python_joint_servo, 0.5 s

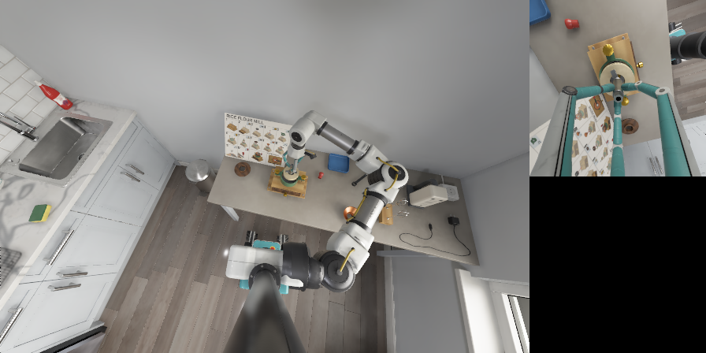R joints 94 37 -87 97 -86 97 114, 488 -95 229, -3 -1 -100, -59 81 1, 15, tips 0 -13 198, 12 7 198, -12 7 198. Torso joints 435. Base. Camera 42 -1 1077, 40 5 -91, 11 -99 0
arm.servo_j([1.638, 0.652, -1.510, 1.696, -1.495, 1.692, 1.993])
arm.gripper.move(0.015)
arm.move_thumb(0.000, -0.013, 0.198)
arm.move_index(0.012, 0.007, 0.198)
arm.move_middle(-0.012, 0.007, 0.198)
torso.move(0.435)
base.move(0.000, 0.000, 0.000)

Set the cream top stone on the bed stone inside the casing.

arm.servo_j([1.562, 0.656, -1.564, 1.708, -1.568, 1.600, 1.995])
arm.gripper.move(0.000)
arm.move_thumb(-0.001, -0.003, 0.195)
arm.move_index(-0.001, 0.004, 0.194)
arm.move_middle(0.007, -0.005, 0.189)
